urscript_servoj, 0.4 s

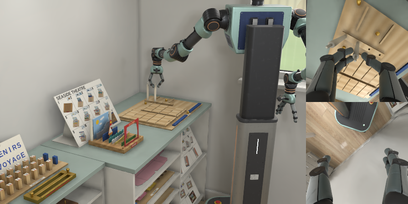R joints -58 6 126 4 -67 -16, 95 -254 70, 0 0 -100, 94 34 0, 126, tips 0 -75 146, 12 74 147, -12 74 147. L joints 33 29 47 21 -84 66, 542 522 139, 0 6 -100, -8 -100 -6, 18, tips 0 19 145, 12 -17 147, -12 -15 147. Torso joints 917. Base. Camera -2007 649 882, 95 -4 -32, -4 -100 0
servoj([-1.0160, 0.1091, 2.1921, 0.0632, -1.1730, -0.2799]) # right
rq_move(0) # right
set_thumb([0.000, -0.075, 0.146]) # right
set_index([0.012, 0.074, 0.147]) # right
set_middle([-0.012, 0.074, 0.147]) # right
servoj([0.5841, 0.5080, 0.8250, 0.3683, -1.4575, 1.1583]) # left
rq_move(219) # left
set_thumb([0.000, 0.019, 0.145]) # left
set_index([0.012, -0.017, 0.147]) # left
set_middle([-0.012, -0.015, 0.147]) # left
set_torso([0.917])
set_base([0.000, 0.000, 0.0000])

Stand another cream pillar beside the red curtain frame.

servoj([0.5840, 0.5053, 0.8187, 0.3653, -1.4487, 1.1578]) # left
rq_move(247) # left
set_thumb([0.000, 0.013, 0.145]) # left
set_index([0.012, -0.009, 0.147]) # left
set_middle([-0.012, -0.006, 0.146]) # left
set_base([0.000, 0.000, -0.0001])
